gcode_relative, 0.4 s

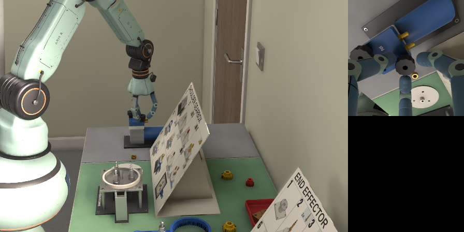R 413 185 121, 1 0 -100, 18 -98 0, 33, tips 0 -24 147, 21 12 146, -22 11 147. Base. Camera -162 -1460 878, 36 84 -40, 92 -39 0

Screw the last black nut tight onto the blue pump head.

G91 G1 X-0.3 Y-0.3 Z0.2 A-0.3 B0.3 C48.0 S32.7
M100 (middle) -0.1 1.1 -1.0
